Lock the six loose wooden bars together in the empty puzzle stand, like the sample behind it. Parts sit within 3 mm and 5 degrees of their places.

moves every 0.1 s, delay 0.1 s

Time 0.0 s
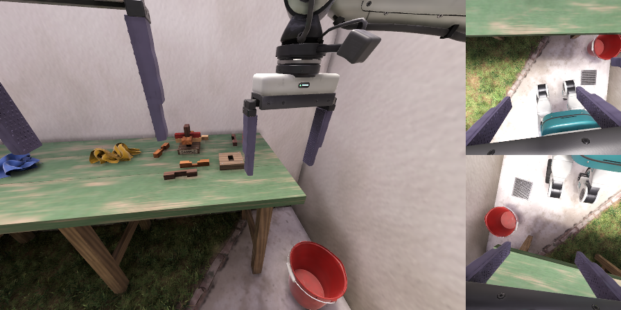C529 R521550318500600500403500475128e588495286 L456523292500600500597500525128e414477234

hold
B502500503
B507500511
B513500521
B520501532
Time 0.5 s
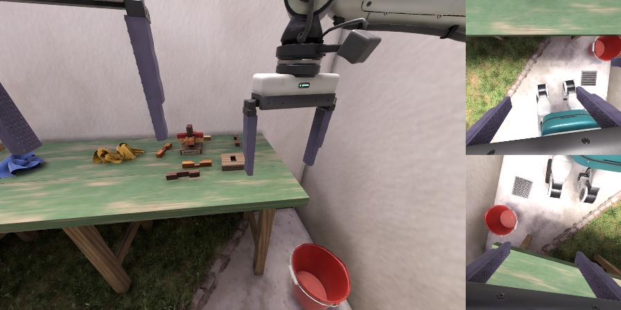C529 R521550318500600500403500475128e587495287 L456523292500600500597500525128e413477234

R499500501 B526501542
B532501551
L499500500 B536502558
R499501500 B540503565
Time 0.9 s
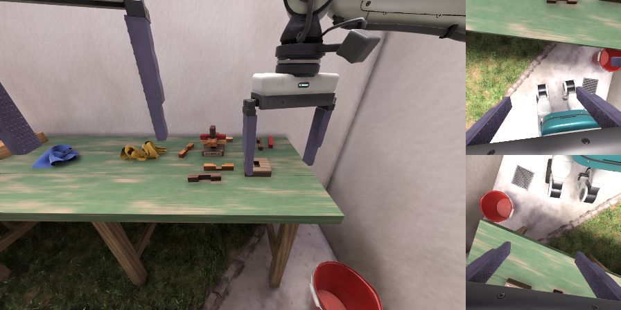C529 R520550318500600500403500475128e587495286 L456523292500600500597500525128e413477234

B544503571
R499500500 B546503575
B548503577
B548503578
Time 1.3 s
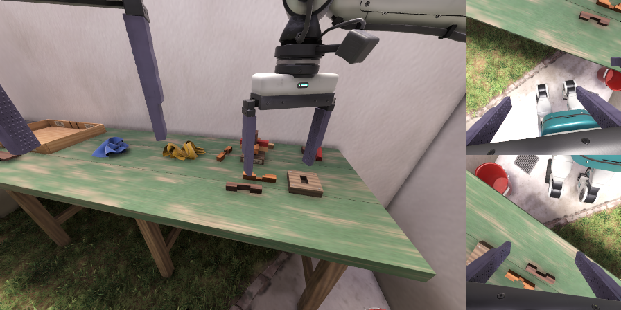C529 R520550318500600500403500475128e587495287 L456523292500600500597500525128e413477234

L499500500 B548504578
B547504576
B545503572
B542502567
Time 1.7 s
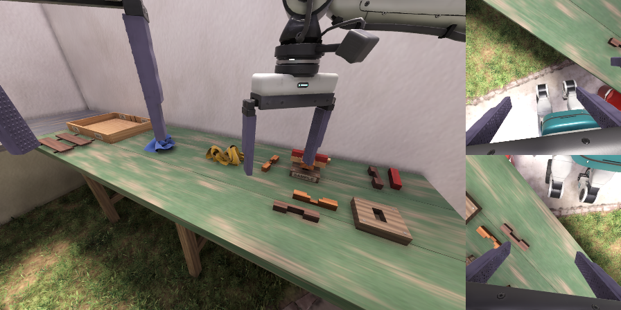C529 R520550318500600500403500475128e587495286 L456523292500600500597500525128e413477233

B538502561
B533502554
B528502546
L501500499 B523501537
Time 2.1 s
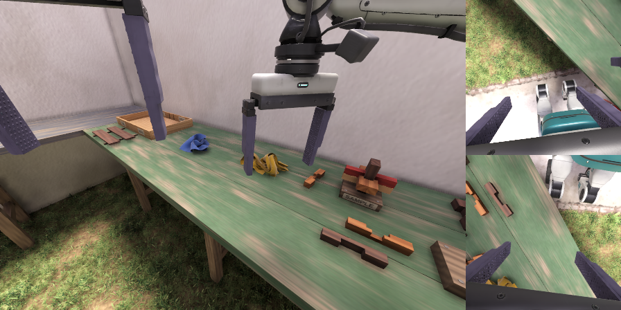C529 R520550318500600500403500475128e587495286 L456523292500600500597500525128e413477234

B516500527
R501500500 B510500516
R502499499
L501500500 B502500495
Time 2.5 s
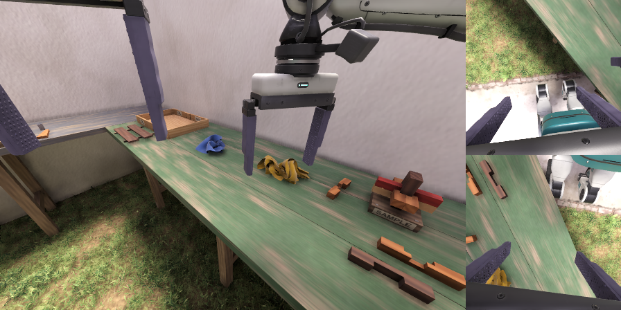C529 R521550318500600500403500475128e587495286 L456523292500600500597500525128e413477234

B503500485
B506500475
L500500501 B509499466
R501501500 B512499458
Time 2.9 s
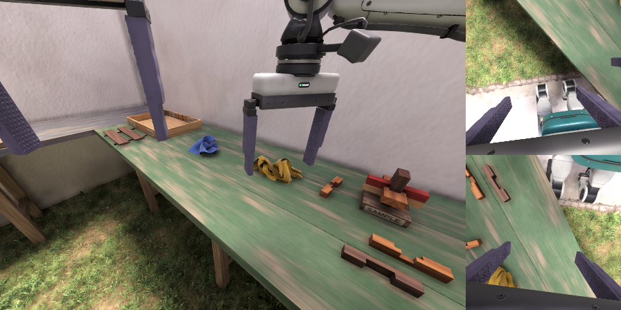C529 R521550318500600500403500475128e588495287 L456523292500600500597500525128e414477234

B514499450
B516500442
B517499436
L501500501 B518499430
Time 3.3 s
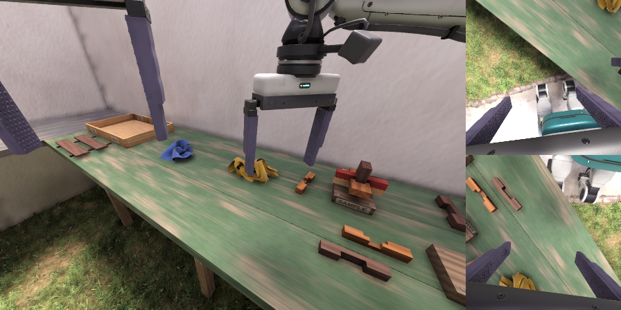C529 R521550318500600500403500475128e588496286 L456523292500600500597500525128e414477234

R501500500 B519499426
B520499423
B521498421
B521498420
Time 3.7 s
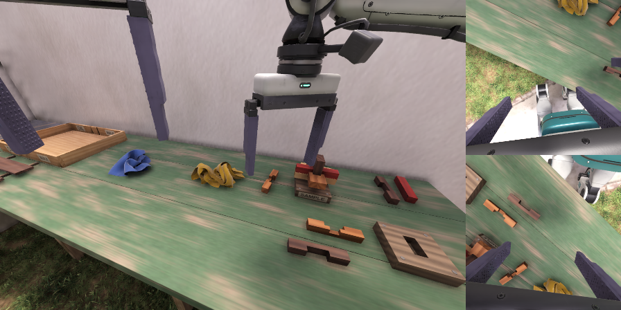C529 R521550318500600500403500475128e588496286 L456523292500600500597500525128e414477234

B521498421
B521499423
B520499425
B519499429
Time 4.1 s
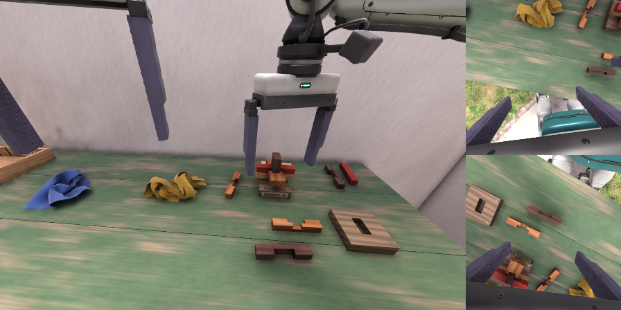C529 R521550318500600500403500475128e588496286 L456523292500600500597500525128e414477234

B517499434
B515499441
B514499448
L500500499 B512499455
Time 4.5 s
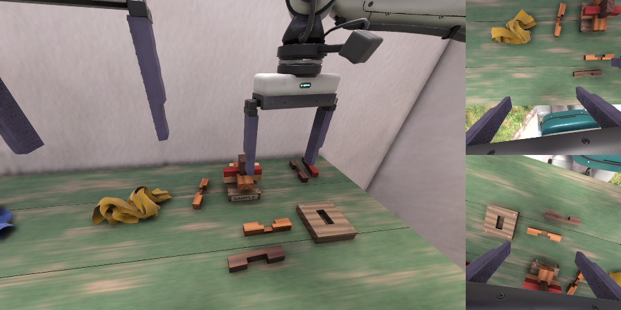C529 R521550318500600500403500475128e588496286 L456523292500600500597500525128e414477234

R499500500 B510500464
B507500473
L499500499 B504500483
R499500500 L499500499 B502500492
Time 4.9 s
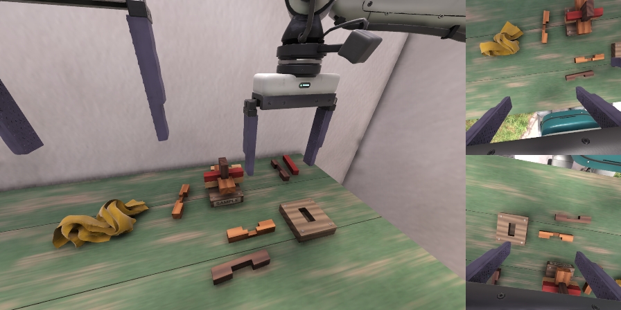C529 R521550318500600500403500475128e588496286 L456523292500600500597500525128e414477234

hold
L499500500
hold
hold
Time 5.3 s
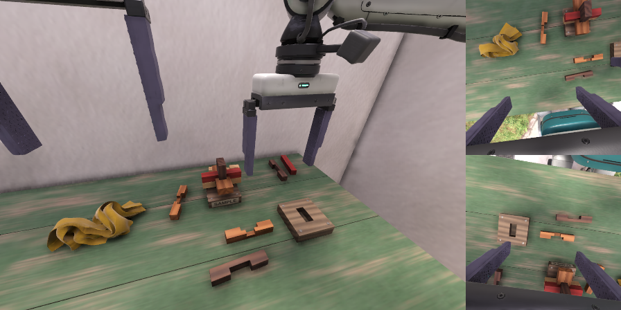C529 R521550318500600500403500475128e587496287 L456523292500600500597500525128e413477234

R502503504499507500460 L491504496
R505506509497516500460 L481508491
R509510516494528500460 L467513486
R513514522492538500500e499504505 L456517481e456517482
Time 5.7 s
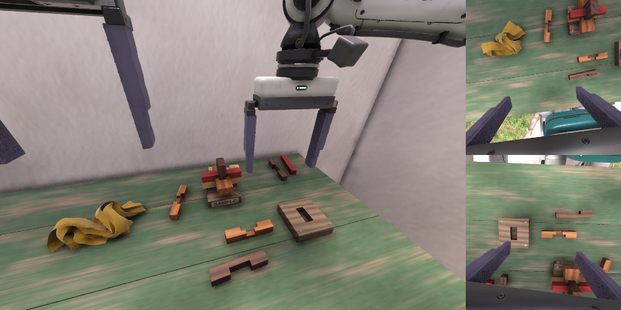C529 R523552322499600495400499499128e587497288 L448526288500600500597500525128e405479230

R514516527492545501500e502506504 L451520479e453522478
R514516528492548503460e505509505 L453519479
R515517529492548505460e512516506 L464515483e469521484
R514517531493548506460e518522507 L476509489e477519493
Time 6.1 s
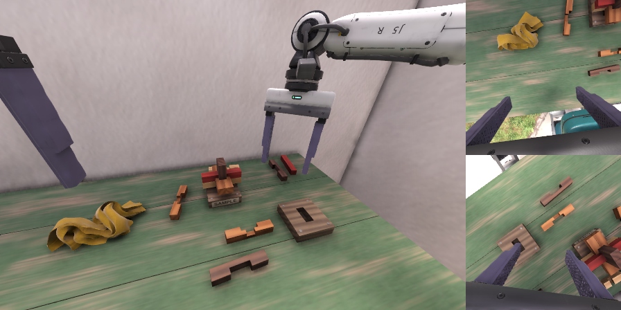C529 R529559334488598486424500565083e590501290 L429534280501600501597499525128e387489221

R513518533495549507462e522525504 L488505495e488511499
R513517533496549508500e526526499
R514517533498549509500e527524495
R514517535500549509500e527520490
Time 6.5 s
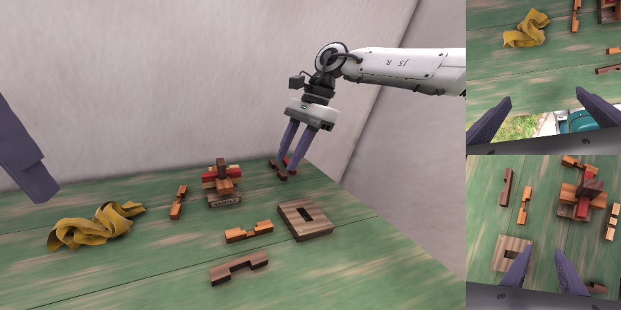C529 R536568350466594499497500600045e600512291 L426536278500600500597500525128e384492220

R515516536501549509500e526520488
R516516537503549509500e523518488
R517516537505549508500e520517488
R518516536506548507500e515515491
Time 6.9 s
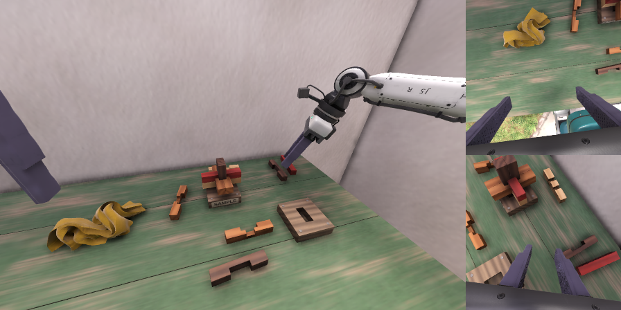C529 R543575367465589531565500576045e610520286 L426536278500600500597500525128e384492220

R516517534506544506500e507512498
R512520531506539505500e499508505
R507522527506531503500e494507510
R503523522505523502500e490503512
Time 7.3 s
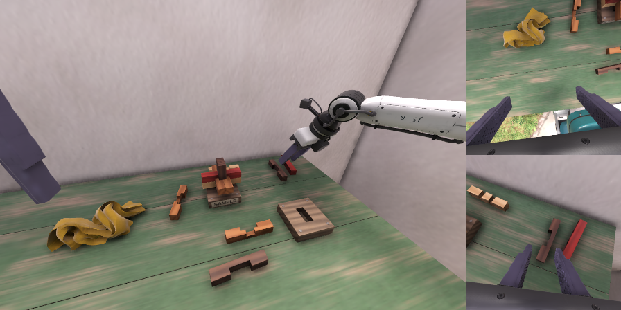C529 R547583378480584551593500536045e610524287 L426536278500600500597500525128e384492220

R500518515503516501500e489500511
R500512509502510500500
R500505504
hold
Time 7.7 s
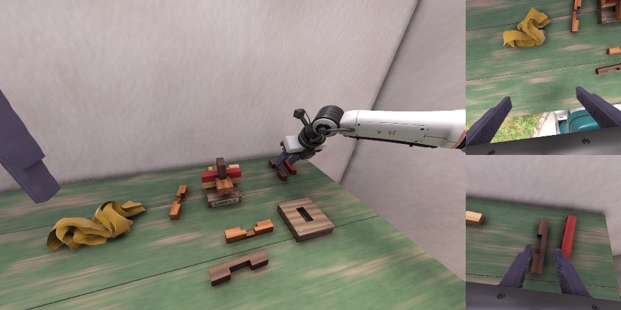C529 R547589383488582556598500520045e607524291 L426536278500600500597500525128e384492220

hold
R499504503
R499509506
R498515510
R497520513
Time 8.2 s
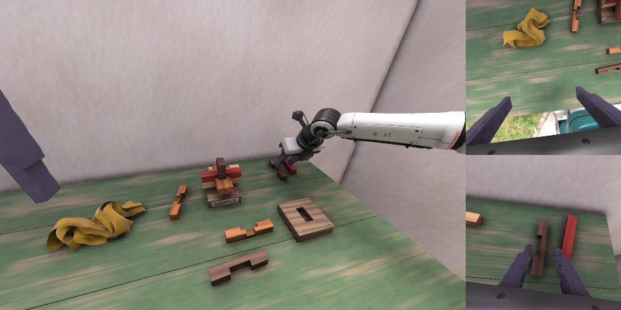C529 R547591385488582556598500520045e605525293 L426535278500600500597500525128e384492220

R496521514
R497518512
R498512509e495509507
R499508505e498508504
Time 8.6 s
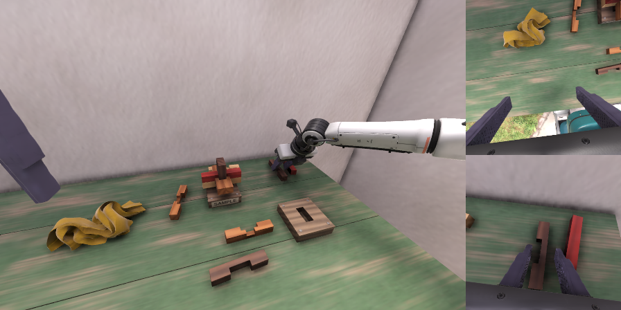C529 R546600390488582556598500520045e601529297 L426536278500600500597500525128e384492220

R500504502e499504502
Re501503500
hold
R500500500500500500460
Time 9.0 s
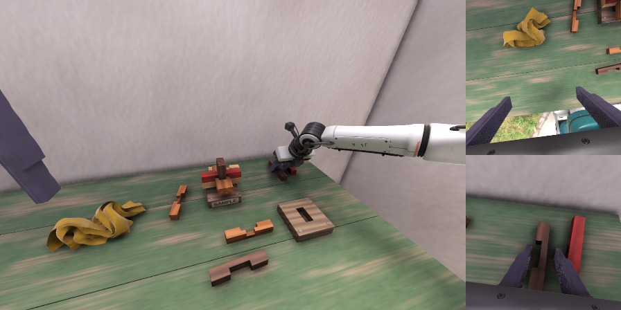C529 R545601391488582556598500520045e601530298 L426536278500600500597500525128e384492220

R500500501500500500460
R500500500500500500460
R500500500
R500500500500500500464
